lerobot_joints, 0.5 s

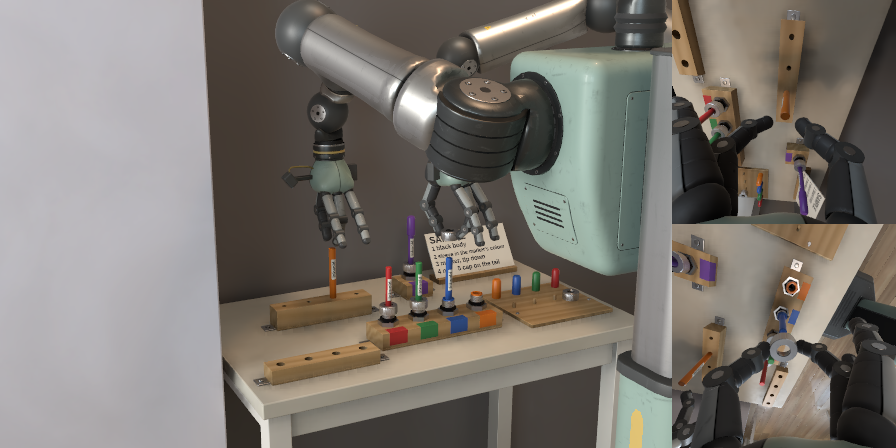R joints 114 5 -111 97 -69 23 -22, 479 24 193, -3 -2 -100, -92 -40 3, 26, tips 0 -23 145, 23 79 145, 0 20 146, -23 78 145. L joints 112 19 -128 74 -67 30 -37, 629 192 166, -4 0 -100, 100 0 -4, 25, tips 0 22 145, 23 -100 131, 0 -20 146, -23 -102 129. Torso joints 697. Base. Camera -890 857 647, 88 -39 -27, -41 -91 -2
{"right_j1.pos": 114.1, "right_j2.pos": 4.8, "right_j3.pos": -111.1, "right_j4.pos": 97.0, "right_j5.pos": -69.1, "right_j6.pos": 22.9, "right_j7.pos": -21.9, "right_grip.pos": 20, "right_thumb_x.pos": 0.0, "right_thumb_y.pos": -23.2, "right_thumb_z.pos": 144.7, "right_index_x.pos": 23.0, "right_index_y.pos": 78.5, "right_index_z.pos": 144.8, "right_middle_x.pos": 0.0, "right_middle_y.pos": 20.3, "right_middle_z.pos": 146.1, "right_ring_x.pos": -23.0, "right_ring_y.pos": 78.1, "right_ring_z.pos": 144.7, "left_j1.pos": 111.6, "left_j2.pos": 19.0, "left_j3.pos": -128.4, "left_j4.pos": 73.9, "left_j5.pos": -67.2, "left_j6.pos": 29.6, "left_j7.pos": -36.9, "left_grip.pos": 20, "left_thumb_x.pos": 0.0, "left_thumb_y.pos": 22.2, "left_thumb_z.pos": 144.7, "left_index_x.pos": 23.0, "left_index_y.pos": -100.3, "left_index_z.pos": 131.2, "left_middle_x.pos": 0.0, "left_middle_y.pos": -20.3, "left_middle_z.pos": 146.3, "left_ring_x.pos": -23.0, "left_ring_y.pos": -102.2, "left_ring_z.pos": 129.1, "t1.pos": 697.4, "forward.pos": 0.0, "left.pos": 0.0, "turn_left.pos": 0.0}

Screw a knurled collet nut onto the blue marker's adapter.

{"right_j1.pos": 107.4, "right_j2.pos": 3.5, "right_j3.pos": -114.7, "right_j4.pos": 95.3, "right_j5.pos": -65.9, "right_j6.pos": 17.0, "right_j7.pos": -22.4, "right_grip.pos": 9, "right_thumb_x.pos": 0.0, "right_thumb_y.pos": -12.6, "right_thumb_z.pos": 141.7, "right_index_x.pos": 23.0, "right_index_y.pos": 78.4, "right_index_z.pos": 144.9, "right_middle_x.pos": 0.0, "right_middle_y.pos": 4.9, "right_middle_z.pos": 140.5, "right_ring_x.pos": -23.0, "right_ring_y.pos": 78.1, "right_ring_z.pos": 144.6, "left_j1.pos": 108.7, "left_j2.pos": 19.0, "left_j3.pos": -128.5, "left_j4.pos": 73.4, "left_j5.pos": -65.3, "left_j6.pos": 27.5, "left_j7.pos": -36.4, "left_grip.pos": 20, "left_thumb_x.pos": 0.0, "left_thumb_y.pos": 22.5, "left_thumb_z.pos": 144.6, "left_index_x.pos": 23.0, "left_index_y.pos": -103.2, "left_index_z.pos": 128.4, "left_middle_x.pos": 0.0, "left_middle_y.pos": -20.4, "left_middle_z.pos": 146.2, "left_ring_x.pos": -23.0, "left_ring_y.pos": -102.3, "left_ring_z.pos": 129.0, "t1.pos": 697.4, "forward.pos": 0.0, "left.pos": -0.1, "turn_left.pos": 0.0}
